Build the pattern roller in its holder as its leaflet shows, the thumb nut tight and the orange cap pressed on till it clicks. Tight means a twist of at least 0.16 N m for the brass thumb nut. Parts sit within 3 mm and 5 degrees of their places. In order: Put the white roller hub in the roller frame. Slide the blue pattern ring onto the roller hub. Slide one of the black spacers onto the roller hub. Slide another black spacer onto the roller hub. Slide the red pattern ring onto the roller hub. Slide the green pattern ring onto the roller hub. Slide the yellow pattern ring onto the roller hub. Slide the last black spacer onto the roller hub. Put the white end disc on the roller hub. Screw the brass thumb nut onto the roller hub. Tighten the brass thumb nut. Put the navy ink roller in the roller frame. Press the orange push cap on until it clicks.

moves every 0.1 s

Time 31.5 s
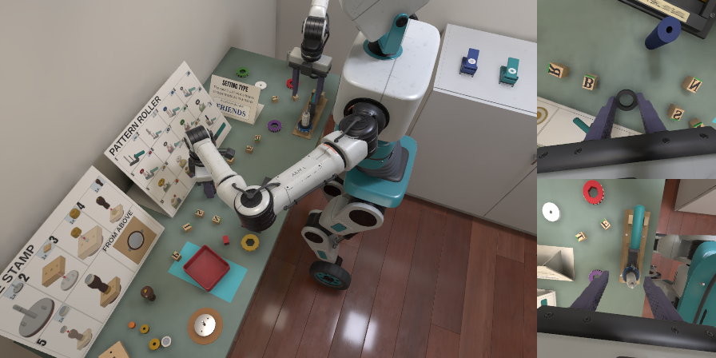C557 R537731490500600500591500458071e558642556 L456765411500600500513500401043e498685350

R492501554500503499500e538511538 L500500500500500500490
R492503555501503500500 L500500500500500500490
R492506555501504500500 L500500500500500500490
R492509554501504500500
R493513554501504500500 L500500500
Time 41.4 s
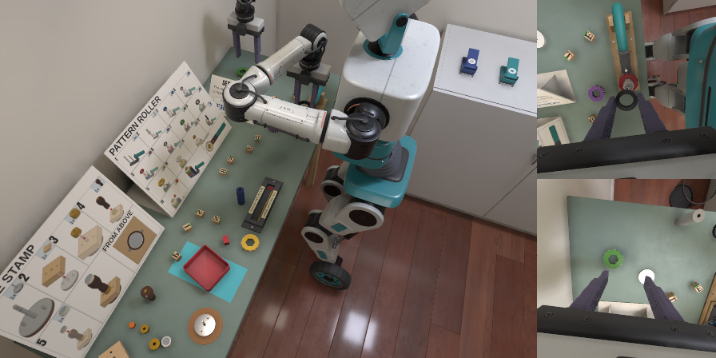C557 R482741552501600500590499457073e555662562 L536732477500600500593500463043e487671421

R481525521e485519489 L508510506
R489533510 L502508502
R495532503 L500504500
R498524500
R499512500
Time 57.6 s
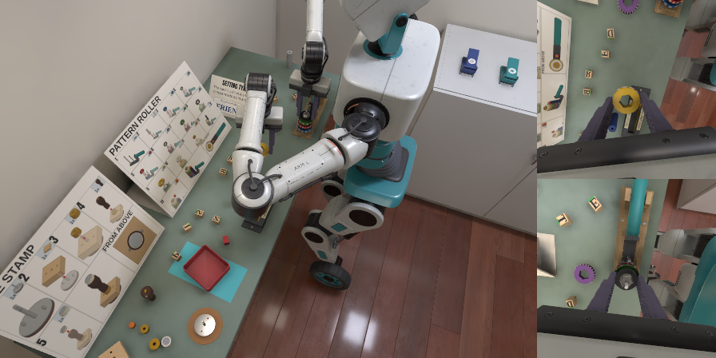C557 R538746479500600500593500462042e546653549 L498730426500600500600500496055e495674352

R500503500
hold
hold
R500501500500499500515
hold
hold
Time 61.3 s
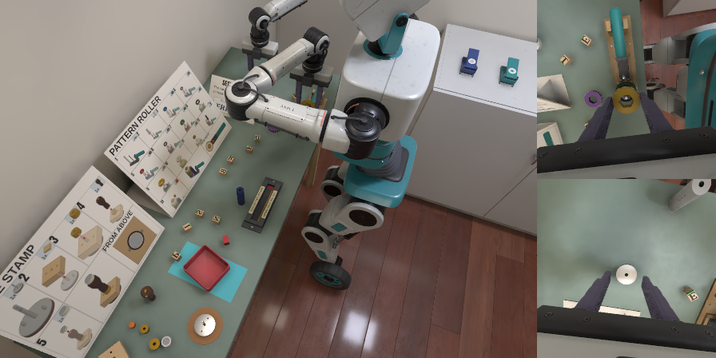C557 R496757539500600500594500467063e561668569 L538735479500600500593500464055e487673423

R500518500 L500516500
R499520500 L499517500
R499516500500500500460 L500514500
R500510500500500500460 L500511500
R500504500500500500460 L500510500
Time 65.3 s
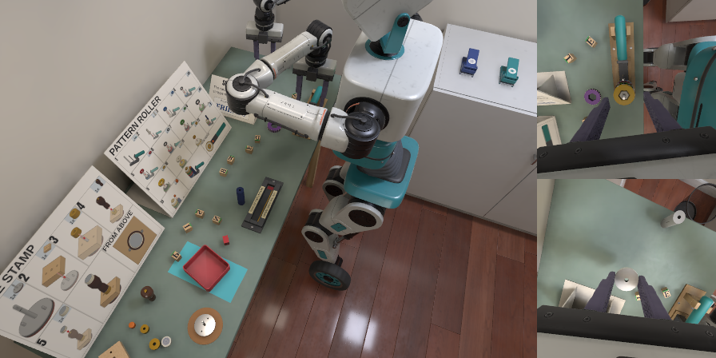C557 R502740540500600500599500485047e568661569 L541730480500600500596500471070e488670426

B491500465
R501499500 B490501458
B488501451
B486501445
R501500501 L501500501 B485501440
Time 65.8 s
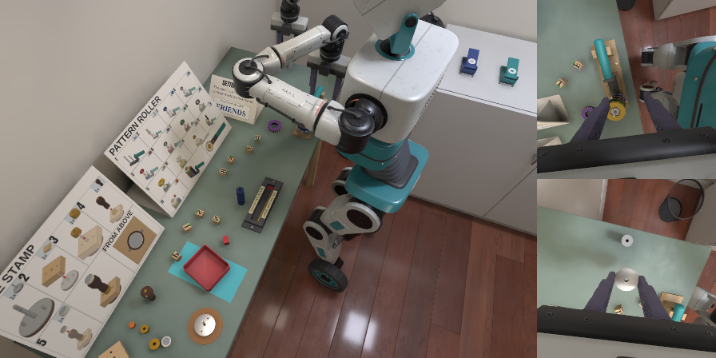C557 R522740551500600500595500470047e595661569 L552730486500600500590500456070e491670441

B484501435
B483501430
B481501425
B480501422
B480501420
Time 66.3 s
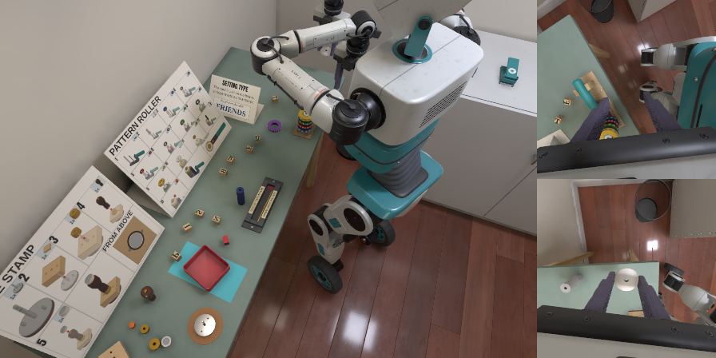C557 R567740563500600500582500443047e637661560 L575730491500600500573500432070e503670465

B480502418
B480502417
B479502417
B479501418
B480501419
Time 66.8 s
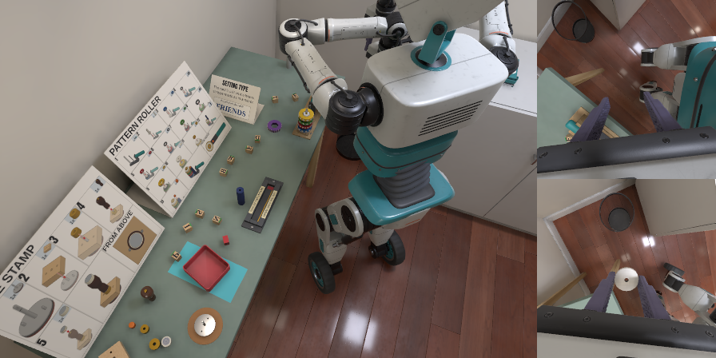C557 R614740560500600500560500420047e679661536 L600730489500600500548500412070e522670486

B481501421
B481502424
B482502428
B483501433
B485500437
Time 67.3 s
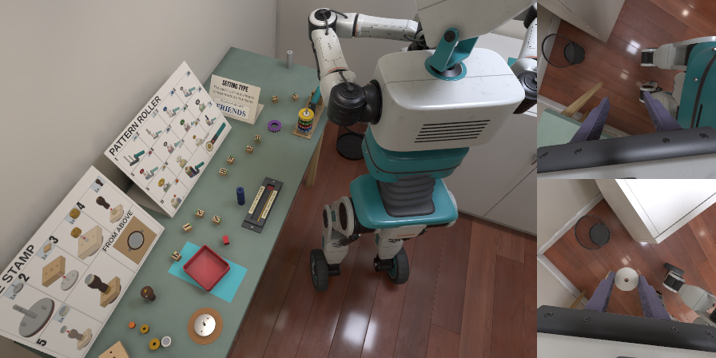C557 R652740545500600500536500407047e709661503 L620730481500600500523500403070e545670500

B486501443
B487501449
B489500456
R499500500 B491500462
B493500470
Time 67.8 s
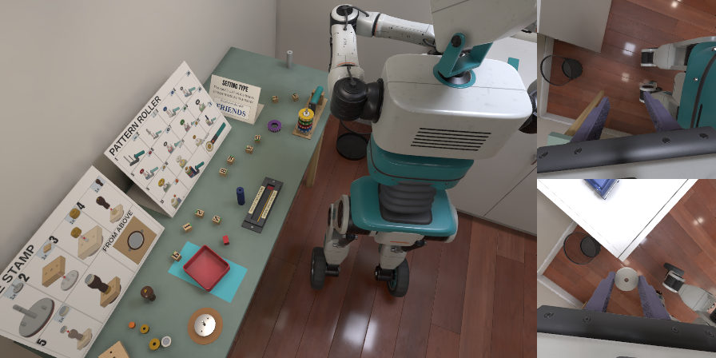C557 R674740531500600500519500402047e724661478 L631730474500600500505500400070e562670505

L499500500 B494500478
B496500486
R499500501 B498500493
L499500501 B495500504
B485500519
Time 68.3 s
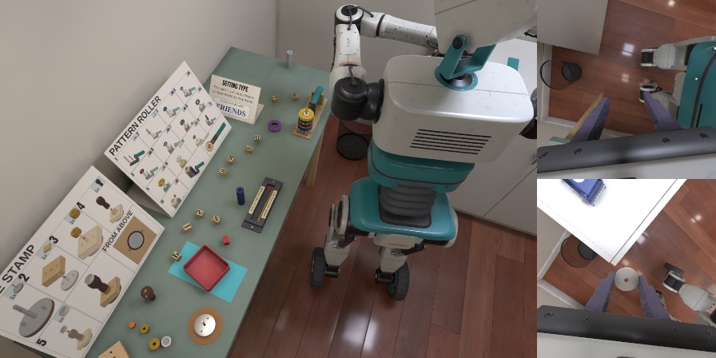C557 R676740527500600500517500401047e726661471 L632730471500600500503500400070e565670505

B471499535
R498498498 L499499498501499500500 B459498548
B450498559
R499499500 B444497566
R499499500500499500500 B440496570
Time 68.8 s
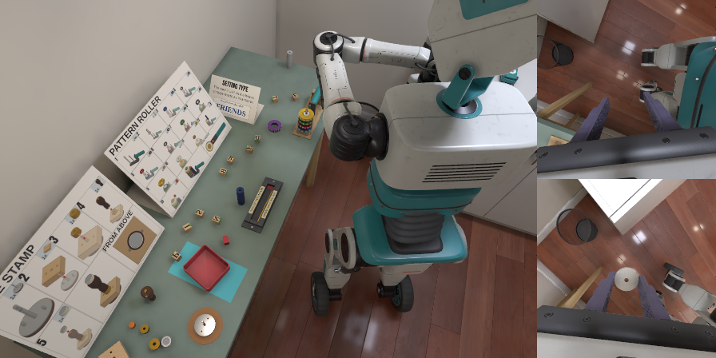C557 R652740514500600500535500406047e711661468 L619730451500600500522500402070e547670471

B440496571
B443496568
L500500500 B450497560
B459498550
R501501501 B469499537
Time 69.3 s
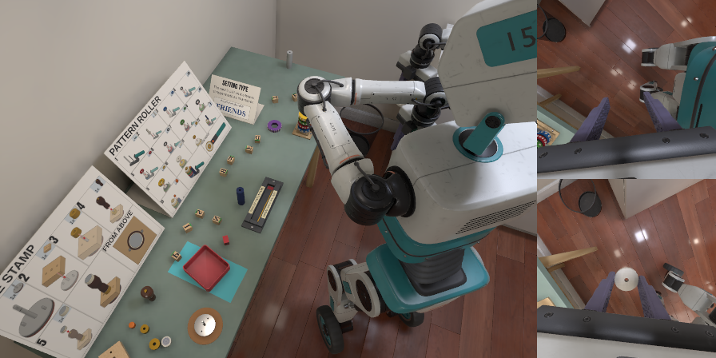C557 R624739489501600500558500418047e693661460 L608730419500600501546500411070e534670424

B481499523
R501501501 B495500510
R502501502 L501501502 B509500511
L500501502499501500500 B523501524
R498501501 B535501541
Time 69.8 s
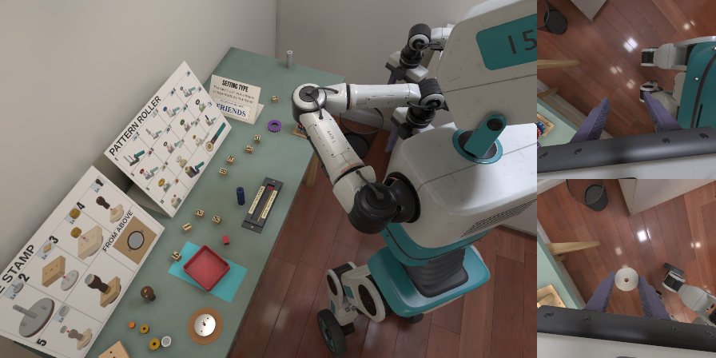C557 R617739490500600500563500422047e686661465 L604730419500600500550501414070e529670417

B544502554
L499500501500499500500 B552503563
R499500500 L499500500 B557504569
B558504571
B556504569
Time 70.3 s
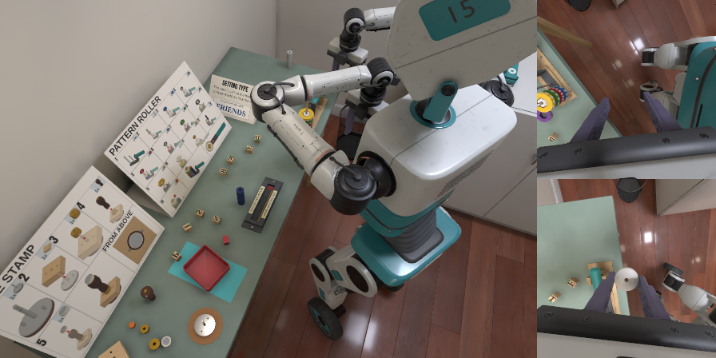C557 R566740512501600500581499441047e645661502 L573730440500600500572500430070e504670418

B551503562
B544502553
B533502541
B521501526
R502499499 B508500511
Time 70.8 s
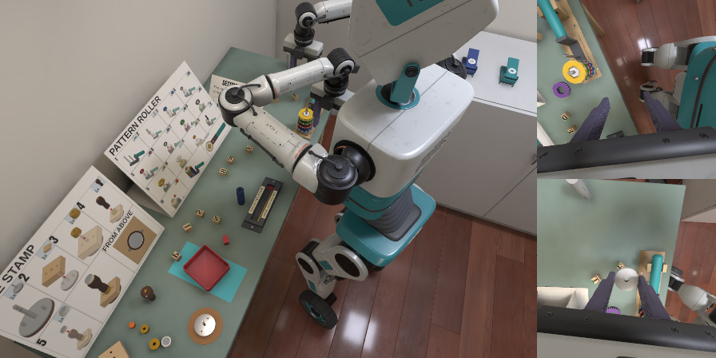C557 R533740518501600500589499455047e608661523 L551730448500600500582500442070e485670415

R503499500 L502499500
R502499501500501501500
hold
R499500500500500500500
hold
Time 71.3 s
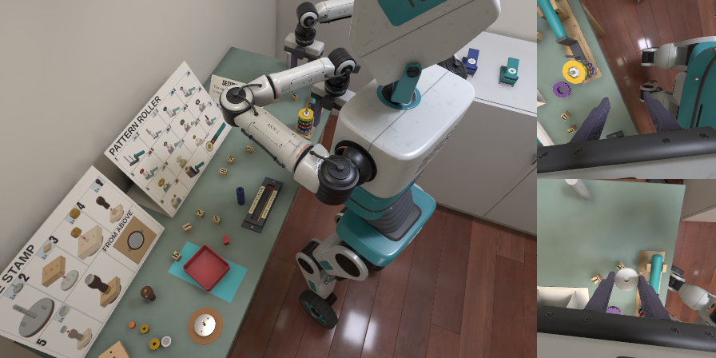C557 R534740518500600500589500454047e609661523 L552730448500600500582500442070e485670415

L501500500
hold
hold
R500487499500499500500 L490501494500497500474
R500475495500498500500 L478501487500492500500
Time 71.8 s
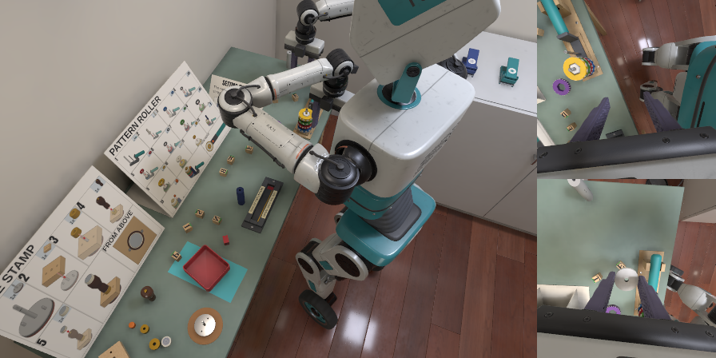C557 R534738518500600500589500455047e609660523 L551730447500600500583500444070e484670414

R501477480500498500500 L466502478500488500500
R504487463500497499500 L457502473500485500500
R505494453500497499500 L453503471500483500500
R505498448500497500500 L452503470499483500500
R505500446499497500500e487492494 L452503470499484500500
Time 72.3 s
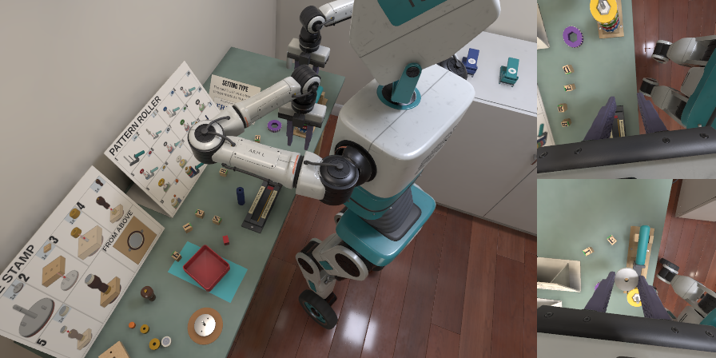C557 R537731495500600501592501460047e607656522 L526732432500600501596500472044e469673388

R504501448499497500500e485491493 L452503471499484501500
R504504458499497499500 L452503471499483501500
R503507470 L453503471499483500500
R502509484 L453503471499484500500
R500508495 L454503470500484501500
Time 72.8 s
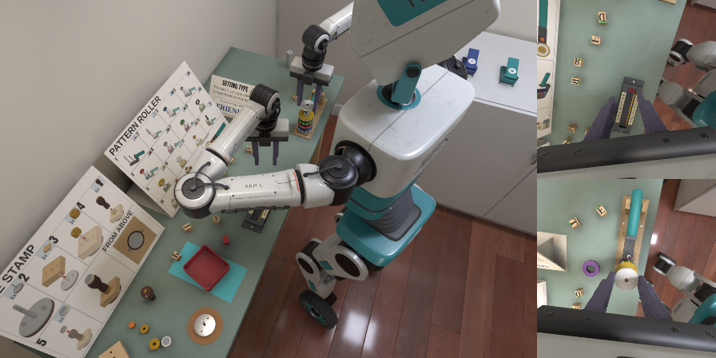C557 R538733479500600501593500463047e600654519 L502733417501600500600499499044e465675352

R500505500 L456502468500483501500
L459503465499483501500
L463503462499483501500
L466503459499483501500
R500500500 L470503455500484500500
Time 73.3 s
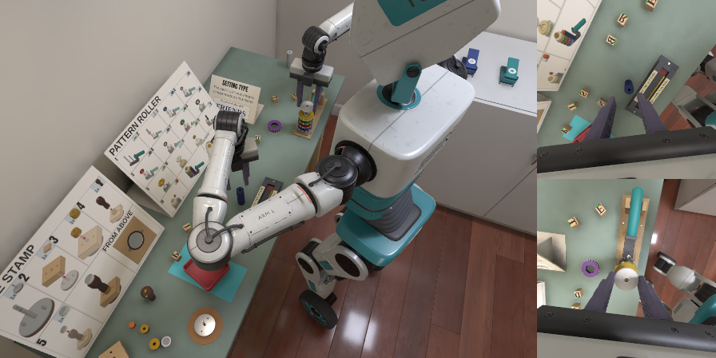C557 R538735479500600500593500463047e600654519 L479735395500600500594500534044e476676323

L473503452500484500500
L475503450499483501500
L476503450499483501500
L476503450499483500500e535498469
L477503450499484500500e533501474
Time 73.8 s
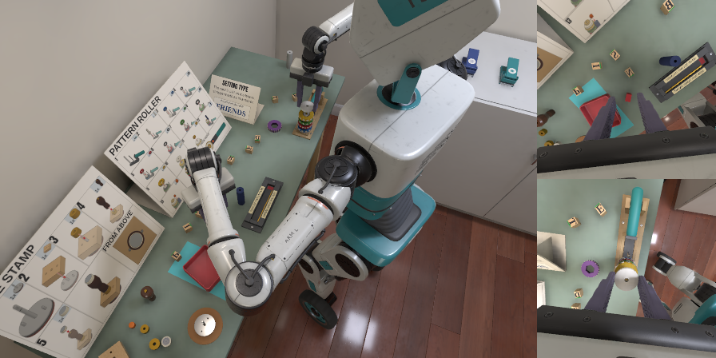C557 R538735479500600500593500463047e600655519 L466737368501600500579499562044e496674301

L477502450500484501500e532500479
L476503450500483501500e529497483
L476503449499483500500e522499488
L476503449499483500500
L476503450499483500500
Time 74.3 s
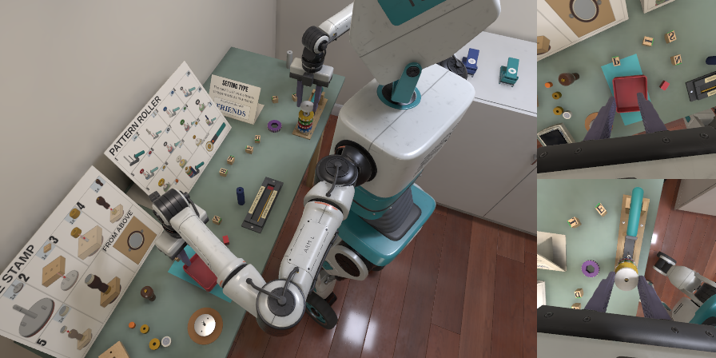C557 R538735479500600500593500463047e600654519 L453738340501600501555499583044e510674292

L477503450499484500500
L476503450499484501500e507500497
L476503450499483501500e502503499
L476503450499483501500
L476503450500484501500
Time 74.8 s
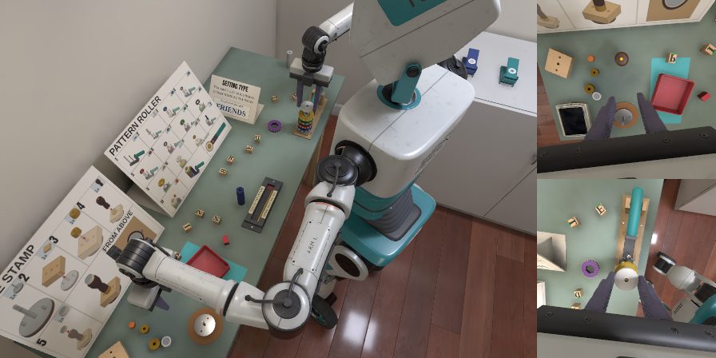C557 R538735479500600500593500463047e600654519 L441740312501600500527499596044e513673291

L476503450500484501500
L476503452499484500500
L480505460499487500500e486504507
L485506471499490501500
L492504485
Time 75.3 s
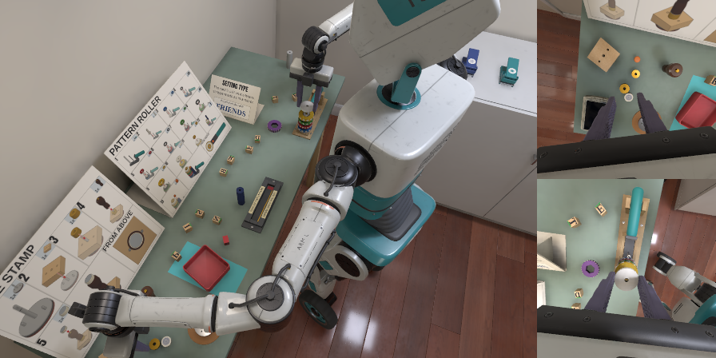C557 R538735479500600500593500463047e600654519 L431742292501600501504499600044e506674294

L497501496
L498500501499500501500
hold
hold
R500503500 L500507500
